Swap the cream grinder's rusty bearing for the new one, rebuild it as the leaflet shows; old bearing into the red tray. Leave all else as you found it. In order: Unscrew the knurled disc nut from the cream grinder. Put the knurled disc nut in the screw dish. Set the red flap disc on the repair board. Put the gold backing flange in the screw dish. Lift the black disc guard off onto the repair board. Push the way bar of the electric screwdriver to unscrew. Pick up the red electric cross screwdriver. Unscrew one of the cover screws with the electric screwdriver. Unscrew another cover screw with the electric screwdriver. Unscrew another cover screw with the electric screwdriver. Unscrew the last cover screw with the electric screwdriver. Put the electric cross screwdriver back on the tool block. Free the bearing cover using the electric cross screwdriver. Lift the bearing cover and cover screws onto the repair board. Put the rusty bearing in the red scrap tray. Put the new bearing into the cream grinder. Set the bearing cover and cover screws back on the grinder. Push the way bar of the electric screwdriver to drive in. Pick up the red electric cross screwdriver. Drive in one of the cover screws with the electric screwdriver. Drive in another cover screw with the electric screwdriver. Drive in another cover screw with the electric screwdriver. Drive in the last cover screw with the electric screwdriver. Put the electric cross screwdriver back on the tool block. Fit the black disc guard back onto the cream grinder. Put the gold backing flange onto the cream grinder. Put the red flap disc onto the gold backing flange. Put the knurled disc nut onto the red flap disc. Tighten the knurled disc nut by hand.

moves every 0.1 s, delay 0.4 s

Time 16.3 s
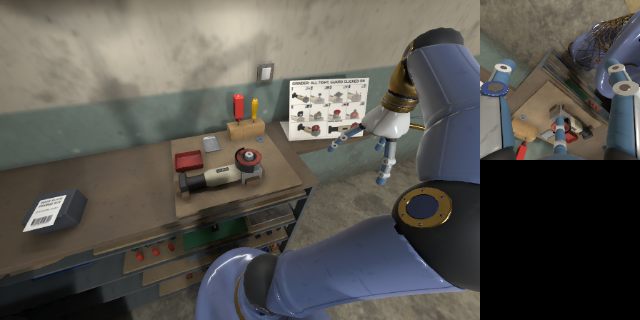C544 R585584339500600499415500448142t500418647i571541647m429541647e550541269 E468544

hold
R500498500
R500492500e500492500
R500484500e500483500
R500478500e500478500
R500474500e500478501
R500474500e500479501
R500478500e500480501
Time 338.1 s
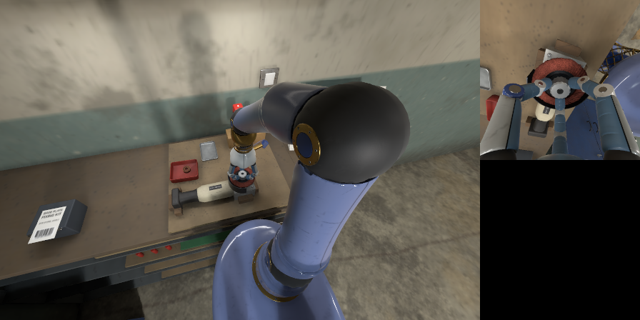C552 R502641345500600500480500402030t500476647i521511647m482512647e525532282 E486552

R500500500499559500500i484492492m515490491
R500500500499559500500
R500499499499559499500
R500499499499558499500
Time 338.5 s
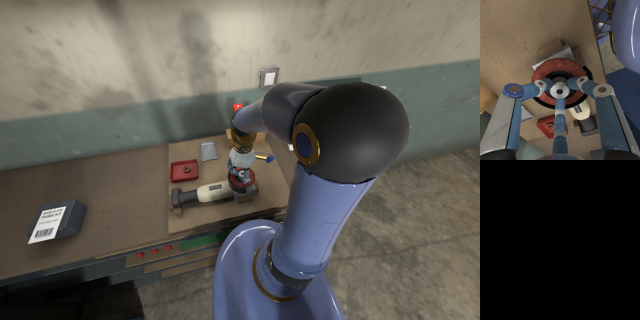C552 R502641345499600500412499452027t500477646i519511646m482510647e525532282 E486552

R500499499499558500500
R500499499500559500500
R500499499500559500500
R499499499499558500500
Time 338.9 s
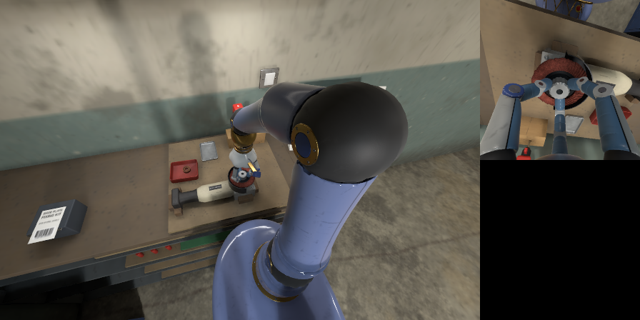C552 R503641345500600500404500527027t500478646i519511646m482510646e525532282 E486552

R499499499499559500500
R499499499499559500500t500512495i486490493
R499499499500558500500
R499499499500558500500
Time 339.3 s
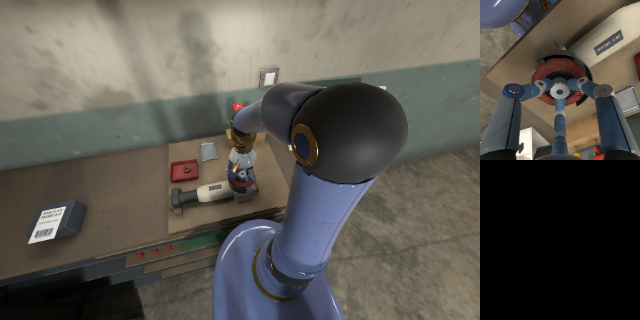C552 R502642345500600500469500595027t500478646i518511646m481510646e524532282 E486552

R499499499500559500500
R499499499499559500500
R499499499500559501500
R498499500500558500500i485490492m515488491
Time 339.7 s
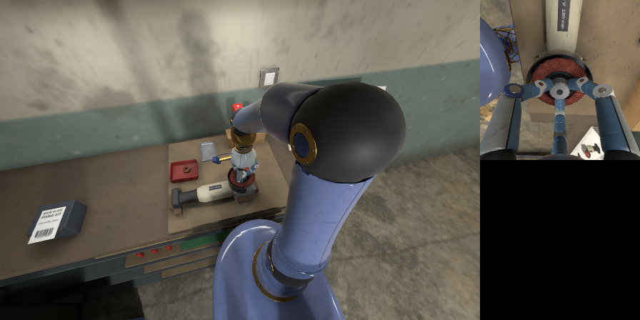C552 R503642345500600500544500590027t500478646i519511646m482511646e524532282 E486552

R498499500499558500500
R499499500499558500500
R499499500500559500500
R499499500500559500500
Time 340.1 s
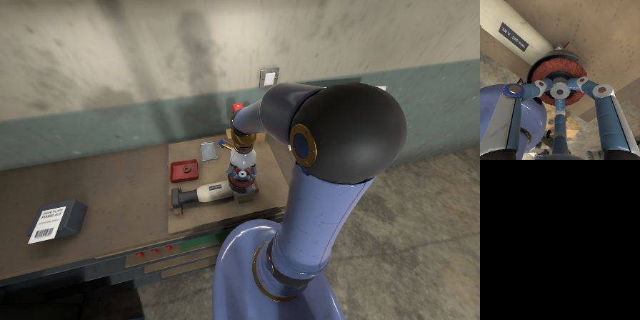C552 R503642345500600500599500513027t500478646i519511646m482511646e524532282 E486552

R499499500500554500500
R499499500500534500500
R499499500500512500500
R499499500500502500500
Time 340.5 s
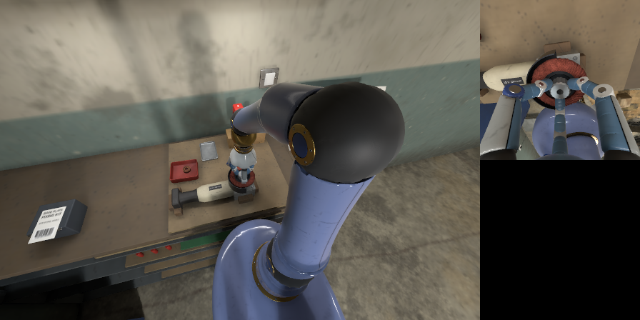C552 R503642345500600500573500432027t500478646i519511646m482510646e524532282 E486552

hold
hold
R499499500500497500500t500509496i488493494m511491494
R499499500500490500500t500503499i496498498m504497498
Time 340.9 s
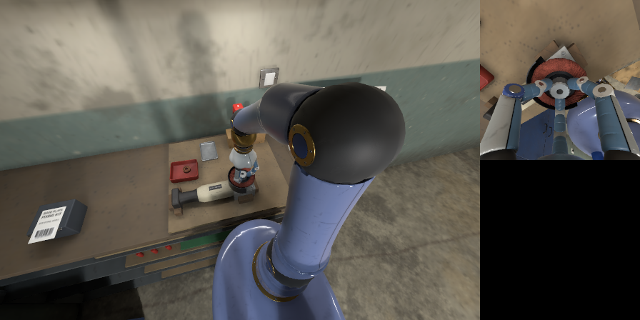C552 R503642345500600500558500418027t500478646i519511646m482510646e524532282 E486552

R499499500500471500500t500499500i501500500m500501500
R499498500501453501500t500499500i501500500m499501500
R499499500501444501500t500498500i502500500m499501500
R500499500501442500500t500497500m498501500
R500500501500443500500i502499500m498502500
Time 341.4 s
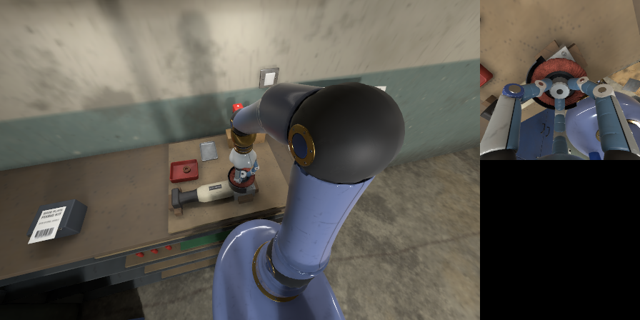C552 R502642345500600500567500426029t500477646i520512646m481510646e524532282 E486552

R500500501500443500500t500499500
R500500500500442500500i501500500
R500500500501442500500
R500500500501443501500
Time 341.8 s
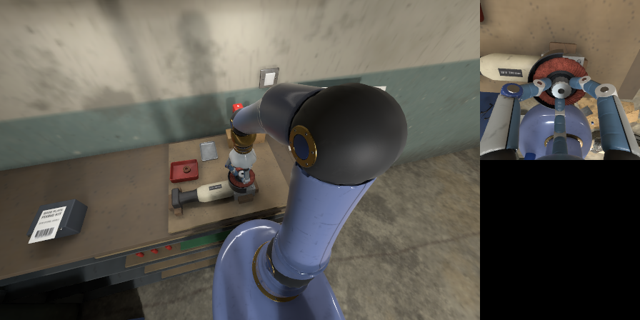C552 R502641345500600500600500499034t500474646i522513647m479512647e524532282 E486552

R500500500500443501500
R500500500500442500500
R500500500501442500500
R500499500501443500500
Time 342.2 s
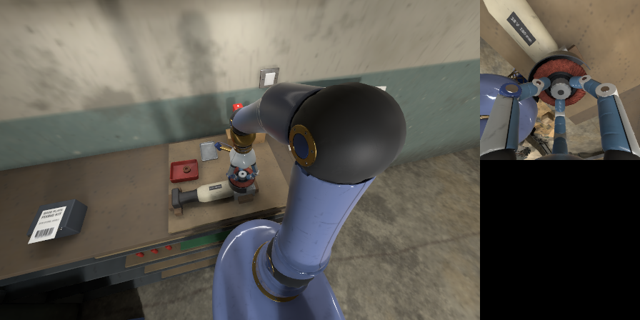C552 R502641345499600500558500582036t500474646i523513647m478513647e524532282 E486552

R501499500500443500500
R500500500500443500500i501501500m499500500
R500500500501443500500t500499500
R500500500501443500500m498501500
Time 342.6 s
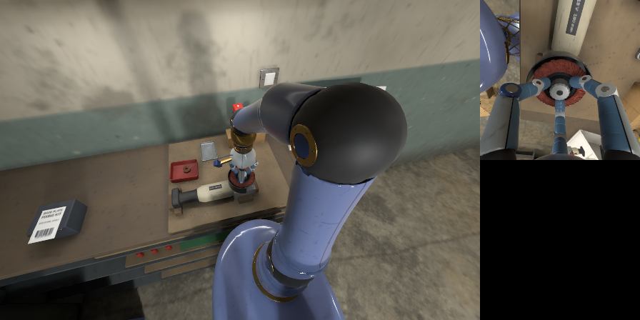C552 R502641345499600500486500599037t500474646i523513647m478513647e524532282 E486552

R500500500500442500500
R500500500500442500500t500499501
R500500500501443500500
R500499500501443500500t500499500
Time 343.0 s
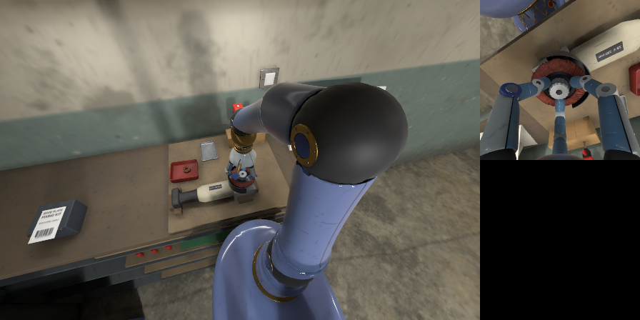C552 R502641345499600500411499545038t500473646i524513647m477513647e524532282 E486552

R500499500501443500500
R500500500501443500500
R500500500501442500500
R500500500500442500500
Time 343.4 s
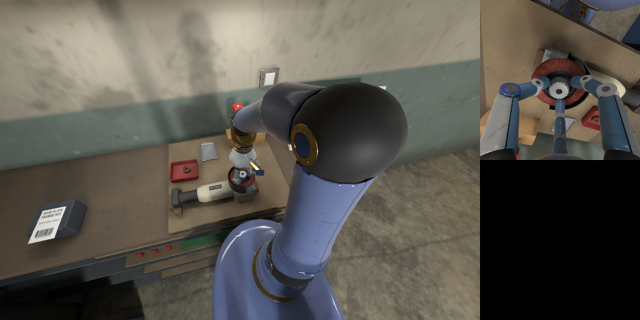C552 R502641345499600500404499471039t500473647i524514647m476514647e525532282 E486552

R500500500500446500500t500502500i497499500m503498500
R500500500501460500500t500504500i495497500m504497500
R500500500501477500500t500504500m504497500
R500500500500493500500t500504501i495497500m505497500
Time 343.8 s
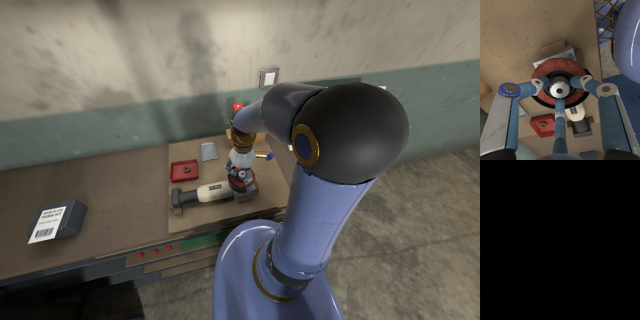C552 R502641345500600500470500405040t500472646i524514647m476514647e525532283 E486552

R500500500500508500500t500504500i499500499m505498500
R500500500500530500500t500499500m505498500
R500501500499548500500t500504498i493496497m504497498
R501501500499557500500t500509496i486492495m509493495
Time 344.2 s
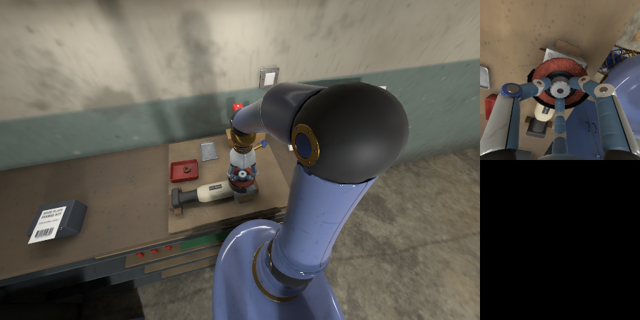C552 R502641345500600500509500400032t500476647i521512648m480511647e525532283 E486552

R501500500499558500500t500515494i482490491m514490491
R500499500500559500500m515489491
R500499500500559500500i484490492m515490491
R500499500499558500500
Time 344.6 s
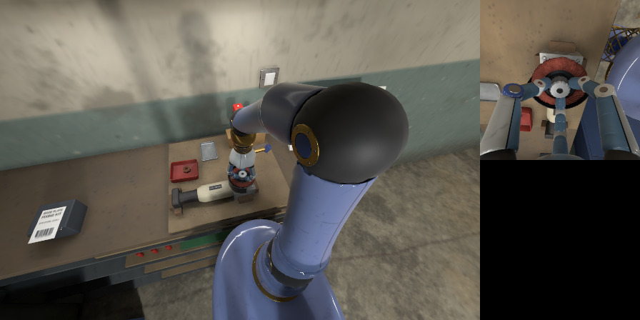C552 R502642345500600500450500414028t500477646i519511646m482511647e525532283 E486552

R500499500499558500500
R500499499499559500500i485490492
R500499499499559500500
R500499499499559500500
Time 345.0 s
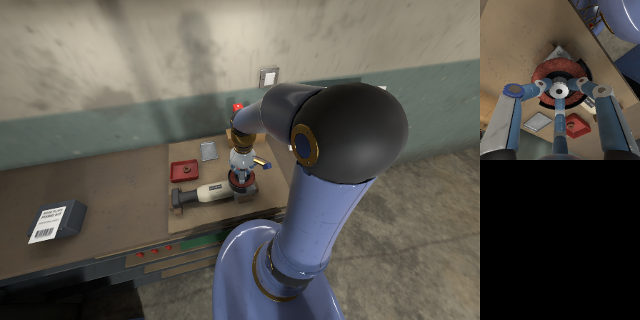C552 R502642345500600500401500483027t500477646i518511646m482510646e524532282 E486552

R500499499500558500500
R500499499500558500500
R500499499499559500500
R499499499499559500500
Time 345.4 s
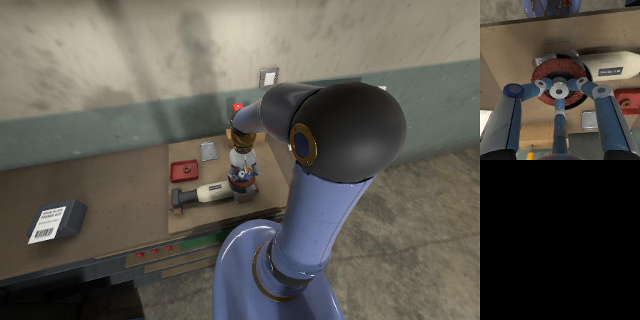C552 R502642345500600500425500566027t500477646i518511646m482510646e524532282 E486552

R499499498499558500500
R499499498500558500500
R499499499500559500500i486488493m516488491
R499499499500559500500
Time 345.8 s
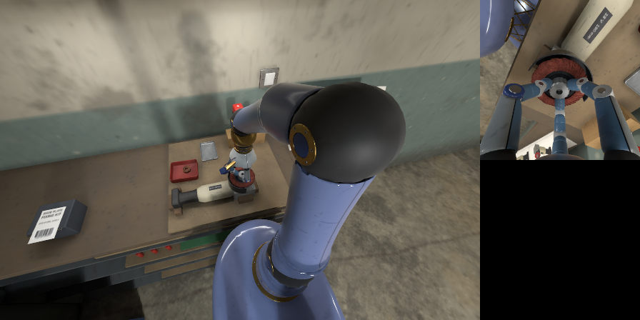C552 R503642345500600500491500600027t500477646i518512646m482510646e524532283 E486552

R498499499499558500500
R498499499499558500500
R498499500500559500500
R498499500500559500500
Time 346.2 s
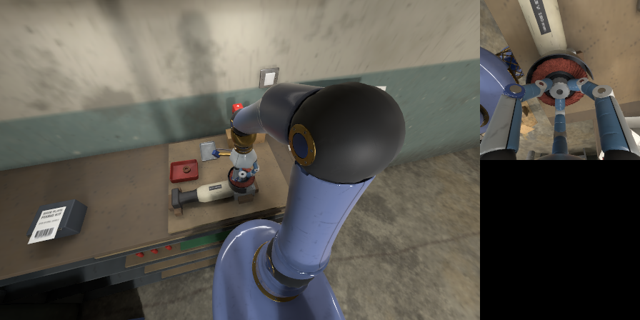C552 R503642345500600500578500562027t500478646i518512647m482511646e524532282 E486552

R498499500500558500500
R499499500500558500500
R499498500500555500500
R499498500500534501500
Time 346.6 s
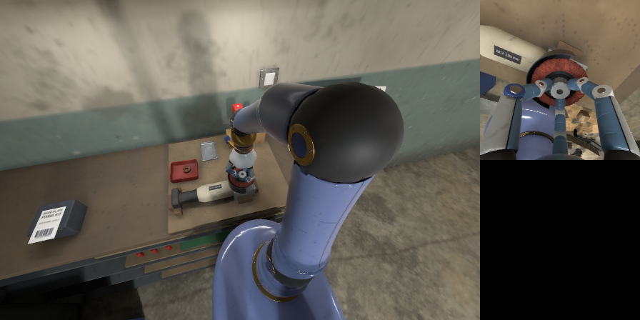C552 R503642345500600500600500490027t500478646i518512647m482511646e524532282 E486552

R499499501500512501500
R499499501500502500500
hold
hold
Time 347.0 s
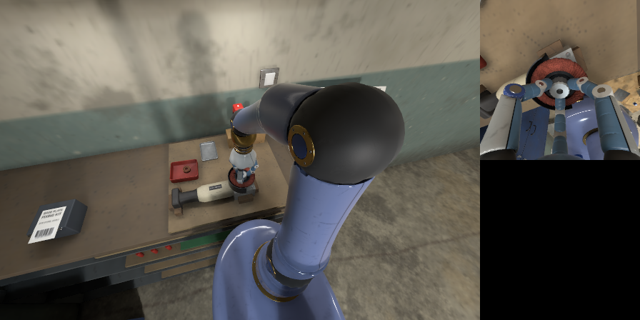C552 R503642345500600500562500421027t500478646i519511647m483510646e524532282 E486552

R499498500500497501500t500510496i488491494m511490494
R499498500500490501500t500503499i496497498m504497498
R499498500500471500500t500499500i501500500m500501500
R499498500501453500500t500499500i501500500m499501500
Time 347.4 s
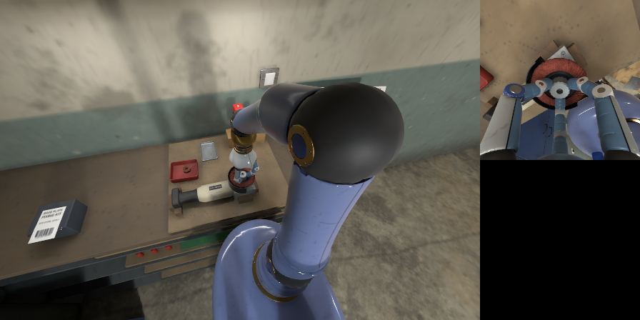C552 R503642345500600500558500418027t500478646i519511647m483510646e524532282 E486552

R500499500501444500500t500498500i501500500m499501500
R500500500500442500500t500498500i502500500m498501500
R500500501500442501500t500496499i504501499m496503499
R500500500500443501500t500497500i504501499
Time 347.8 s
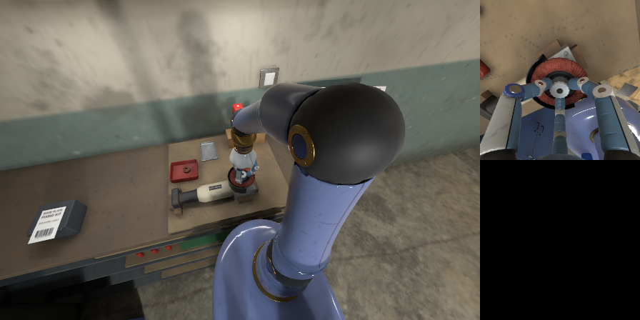C552 R502641345500600500579500439030t500476647i520513647m481511647e524532282 E486552

R500499500501443500500m497502500
R500500500501442500500i501500499
R500500500500442500500i500499500
R500500500500443500500i499500500
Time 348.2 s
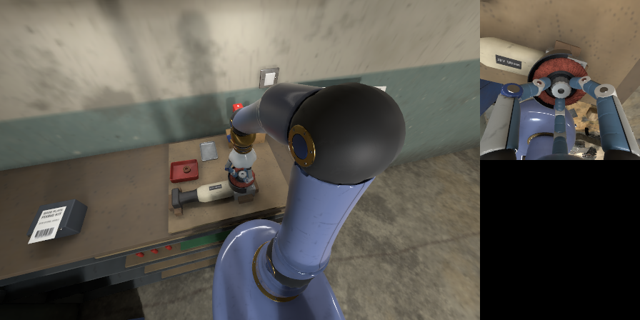C552 R502641345499600500595501530038t500473646i524514647m478513646e524532282 E486552

R500500500500443500500
R500500500500442500500
R500500500501442501500
R500500500501443501500
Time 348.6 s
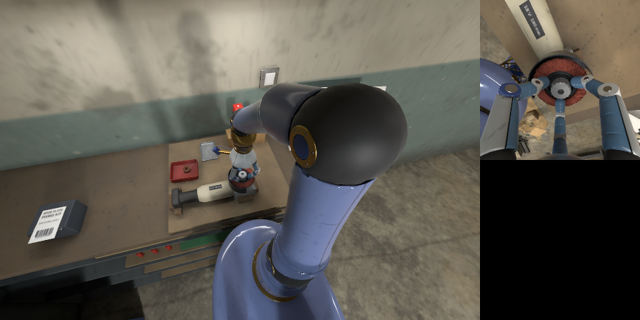C552 R502641345500600500548500588040t500472647i525514646m476514647e524532282 E486552

R501500500500443500500
R500500500500443500500
R500500500501443500500
R500500500501442500500
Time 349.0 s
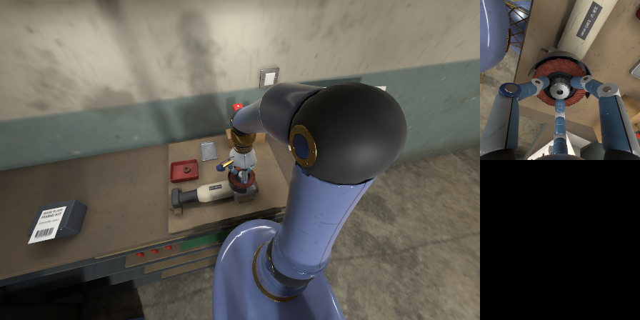C552 R502641345499600500465500594040t500472647i524514646m476514647e524532282 E486552

R500500500501442500500
R500500500501443500500
R500500500501443500500
R500500500500442500500
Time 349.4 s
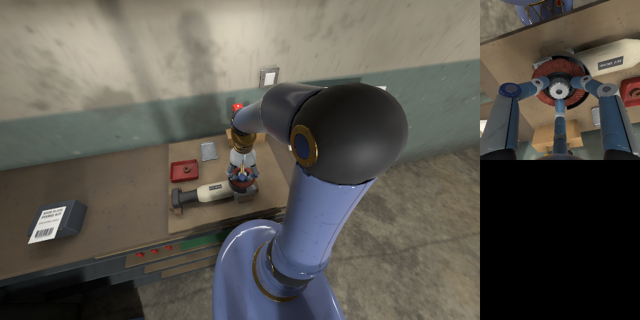C552 R502641345499600500406499535040t500472647i524514646m476514647e524532282 E486552

R500500500500443500500
R500499500501443500500
R500499500501443500500
R500500500501445500500t500503500i498498500m502498500
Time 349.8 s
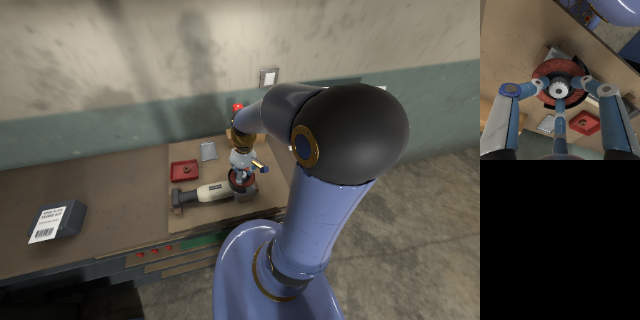C552 R502641345499600500413499451040t500472647i524514646m476514647e524532282 E486552

R500501500500460500500t500505500i496497500m504497500
R501500500500477500500t500505500m504497500
R501500500500489500500i496498500m505498500
Rt500500499i500499500m505498500
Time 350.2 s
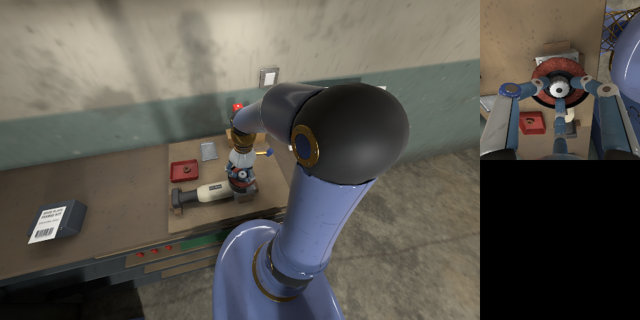C552 R502641345500600500480500402040t500472647i524514646m476514647e525532282 E486552

Rt500502500i500499500m501500500
Rt500509497i492495496m508495496
R500500500500504500500t500514495i485491493m514492493
R500500500500523500500t500514494i484491492m515491492
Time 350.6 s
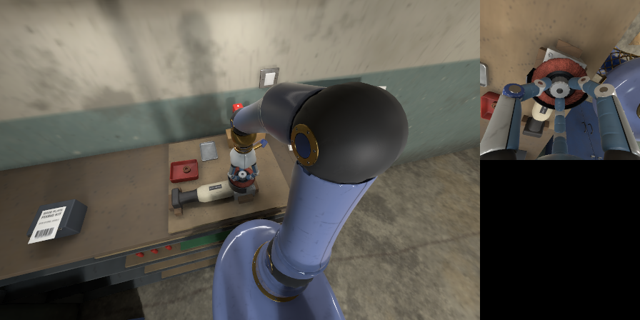C552 R503641345500600500512500401031t500476647i520512647m480511647e525532282 E486552

R500500500500544500500
R500500500500553500500t500514494i484491492m514490492
R500499500499555500500t500516493i482489491m517489490
R500499499499555500500t500518492i481488489m519488489
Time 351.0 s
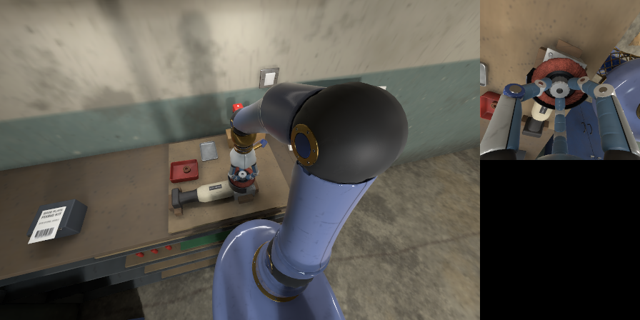C552 R502642345500600500505500400028t500477647i520511646m482511646e525532282 E486552

R500499499499555500500i480487489m520488488
R500499499500555500500
R500499499499555500500
R500499499499555500500
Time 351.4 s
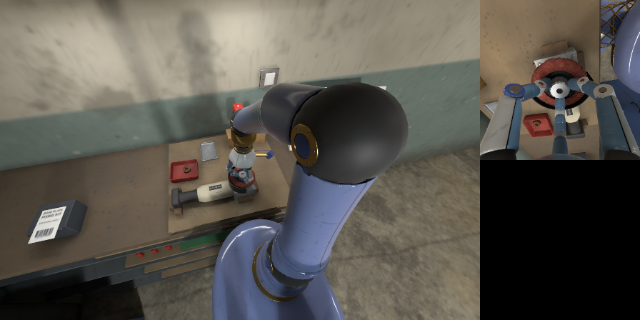C552 R502642345500600500426500433027t500477647i519511646m482510646e524532282 E486552

R500499499499555500500
R500499499499555500500
R500499499499555500500
R500499499500555500500
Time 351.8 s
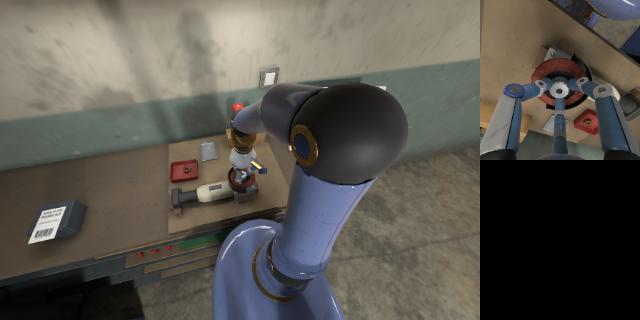C552 R502642345499600500400499499027t500477647i518511646m482510646e524532282 E486552

R500499498500555500500
R499499498499555500500
R499499499499555500500i482486489m520487488
R499499499499555500500
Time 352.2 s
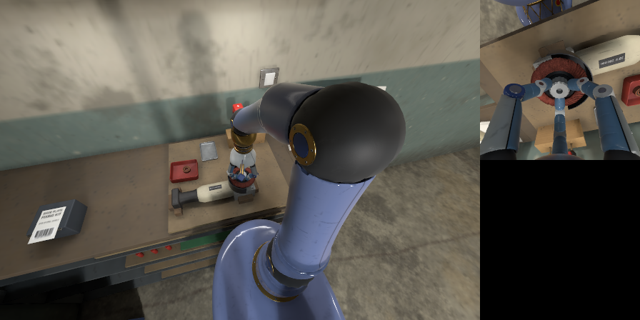C552 R503642345500600500431500573027t500477647i518512646m482510646e524532282 E486552

R499499499500555500500
R499499499500555500500
R499499499500555500500
R498499500499555500500
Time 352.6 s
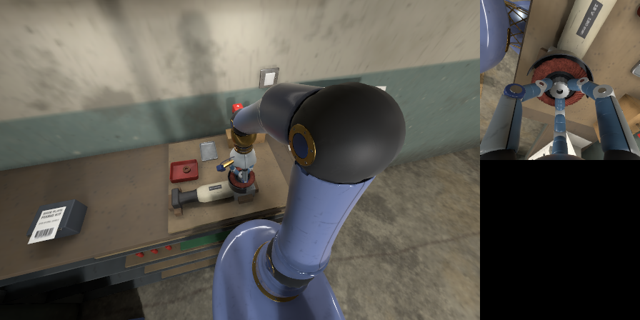C552 R503642345500600500517500599027t500478647i518512646m482511646e524532282 E486552

R498499500500555500500
R498499500500555500500
R498499500500555500500i480487489m518483488
R499499500500555500500i477492488m516480488
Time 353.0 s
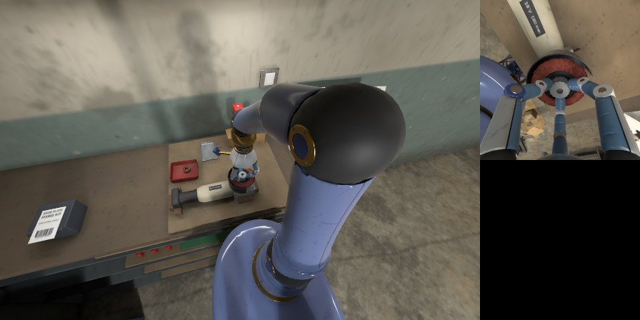C552 R503642345500600499584500554027t500478647i519511646m483511646e524532282 E486552

R499498501500555500500i475495488m513478488
R499498501500556500500i474497488m511477488
R500499501500552500500i472499488m510476488
R500499500500533500500i474504489m509472488
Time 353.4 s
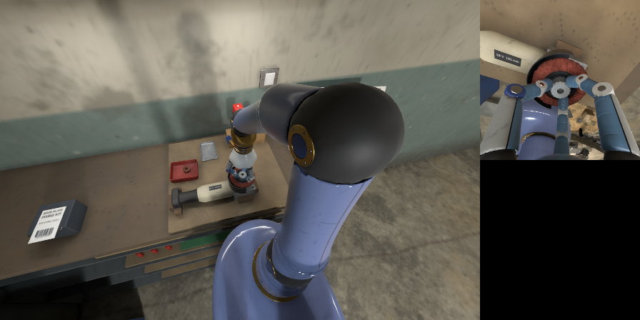C552 R503642344500600500599500486027t500479646i522505646m487516646e524532282 E486552

R500500499500500500500i475509491m507469488
Rt501516492i474511491
R499499499t501517492i474512491
hold
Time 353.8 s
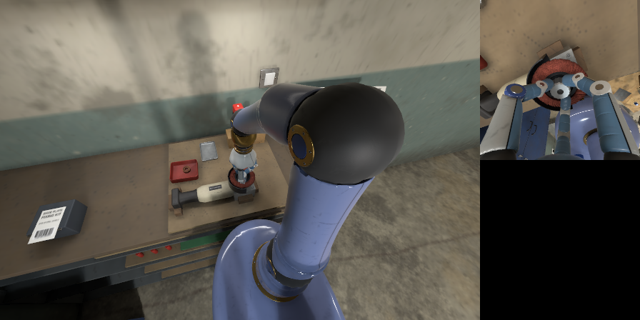C552 R503642345499600500563500422026t500479646i521499644m489519645e524532282 E486552

hold
R500500499500500500500
hold
Rt501516492i474509490
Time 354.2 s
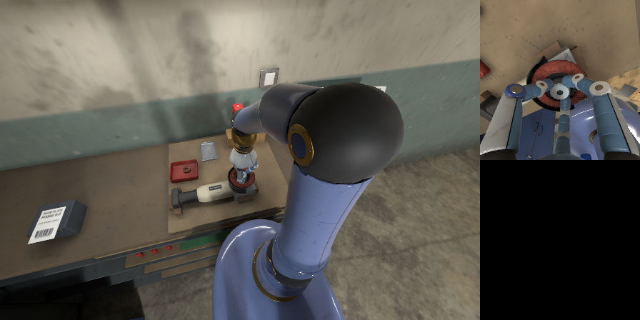C552 R503642345499600500568500426026t500479646i520501645m487519645e523532282 E486552

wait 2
R500500500500500500500t501516492
Rt501516492
Rt501516493
Rt501516493
R500500500500500500500t501516493
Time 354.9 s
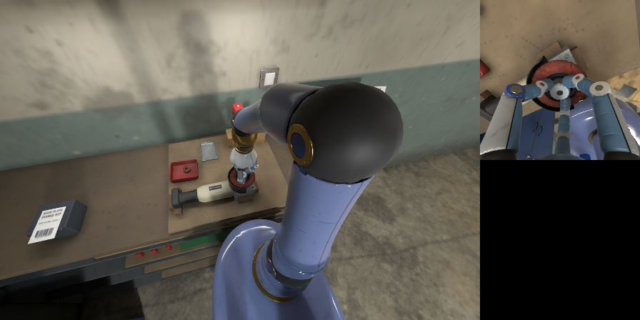C552 R503642345499600500568500427026t500480646i519502645m487519645e524532283 E486552

Rt502516492
Rt502516492
Rt502516492
Rt501512495i481504493m510477491
R499499499500503500500t500504498i494500498m504494498
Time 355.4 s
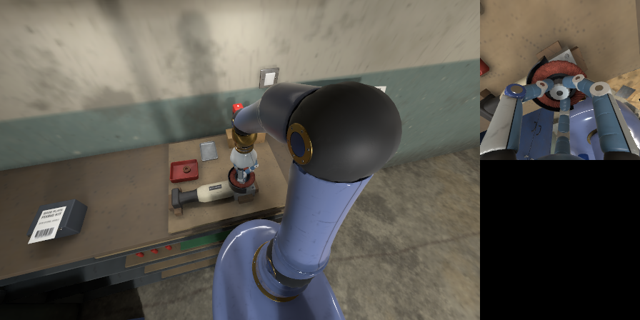C552 R503642345499600499570500428026t500480646i519503645m486519645e524532283 E486552

R499499498500504500500t500499500i500501500m499500500
R499499498t500499500i500502500m498500500
Rt500498500i500503500m497500500
Rt500498500i500503500m497500500
R500500499t500495500i503506500m494501501
Rt500495500i503510501m493497501
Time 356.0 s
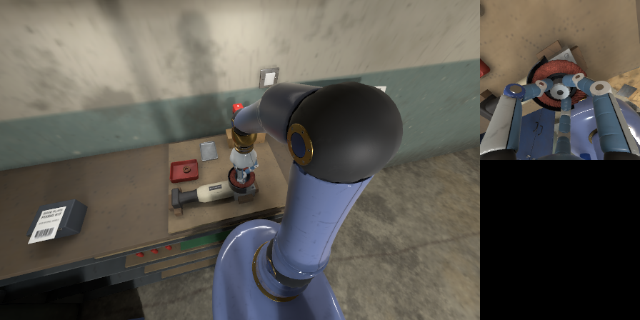C552 R503642345499600500567500426030t500478646i522501645m486521645e524532282 E486552

Ri503511501m493496501
Rt500497501i501508501m494496501
Rt500497501i500504501m495497501
Rm495497501
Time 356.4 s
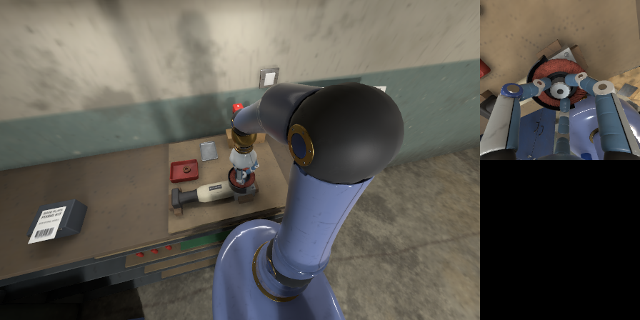C552 R503642345499600500567500426038t500473646i525509646m480519646e524532282 E486552

Rt500496501i501502501
R500500500m496499501
R500499500t500494501i503503501m495501500
R500492501t500494501i503503500m495502500
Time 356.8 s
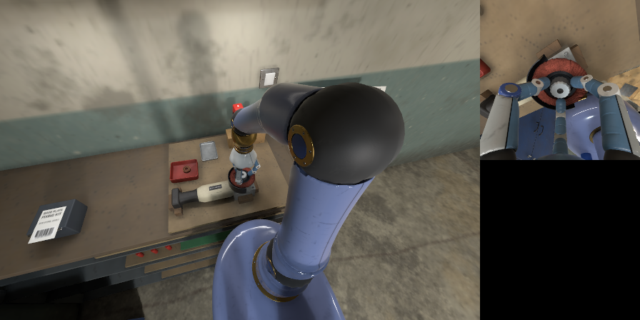C552 R503642345499600500567500426039t500473646i525514646m476514646e524532282 E486552

R500484500t500493501i504503500m495503500
R501479498500499500500t500497500m498503500
R502477496500497500500i503501500
R503479494500494500500t500499500i503501500m499502500
R504483492500492499500t500498500m499502500
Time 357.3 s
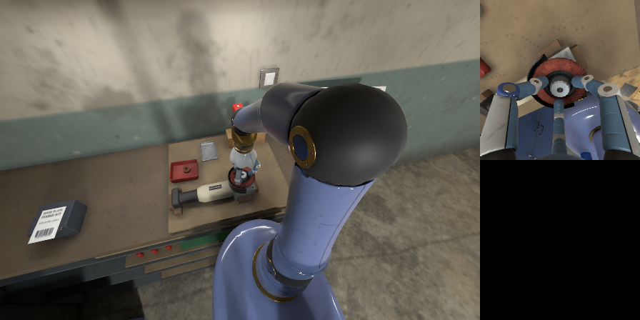C552 R503638345499600500567500426049t500467647i527516647m471514647e525531280 E486552

R505484490500491499500t500497500i503502500m497502500
R506484490500491500500i502501500m499501500
R506485490500491500500t500496500i504502500m496502500
R505485490499491500500t500498500i502501500m498501500
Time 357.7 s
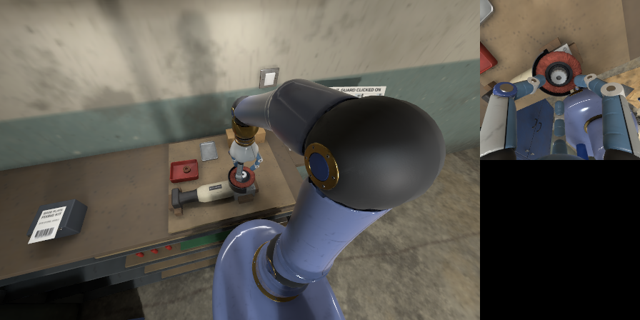C552 R504630343499600500572501430054t500465647i530518647m470517647e527531273 E486552

R505484490499491500500t500495500i505502500m495503500
R505484490500491500500t500498500i502501500m498501500
R505485490500491500500t500494500i505503500m495503500
R505485490499491500500t500498500i502501500m498501500
